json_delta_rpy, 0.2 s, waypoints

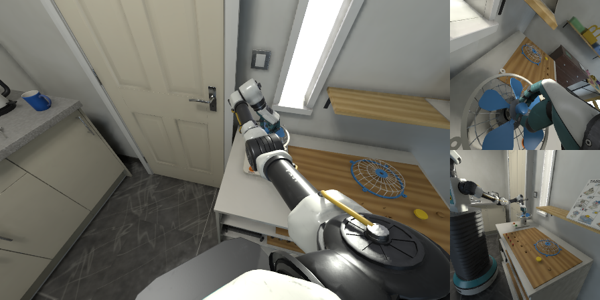R 520 -493 185, 0 0 -100, -68 -73 1, 21, tips 16 28 124, 25 64 125, 6 64 125, -10 43 56, -22 42 51. Base. Head -26 47. Camera 74 -40 705, 60 -30 -75, -44 -90 1

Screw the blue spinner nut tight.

{"arm": {"position": {"x": -1.6, "y": -0.4, "z": 0.1}, "rotation": {"roll": 0.3, "pitch": 0.0, "yaw": 0.2}, "grip": 0.29, "thumb": {"thumb_x": -1.0, "thumb_y": -3.0, "thumb_z": 0.0}, "index": {"index_x": 0.0, "index_y": 4.0, "index_z": 0.0}, "middle": {"middle_x": 0.0, "middle_y": 5.0, "middle_z": 0.0}, "ring": {"ring_x": -0.1, "ring_y": 0.2, "ring_z": 0.0}, "little": {"little_x": 0.7, "little_y": -0.8, "little_z": 0.4}}, "base": {"forward": 0.0, "left": 0.1, "turn_left": 0.0}}
